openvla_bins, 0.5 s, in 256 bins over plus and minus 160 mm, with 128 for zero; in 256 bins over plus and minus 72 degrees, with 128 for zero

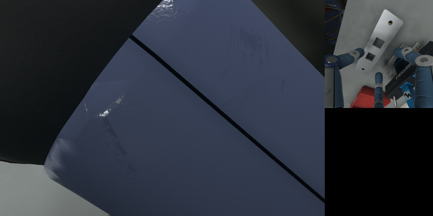R -98 129 541, 8 78 62, -28 -58 76, 65, tips 0 -41 147, 35 20 146, -35 20 147. Camera 492, -8 -78 -62

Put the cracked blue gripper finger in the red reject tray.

120 54 96 131 151 146 83 128 132 128 126 127 129 131 126 128
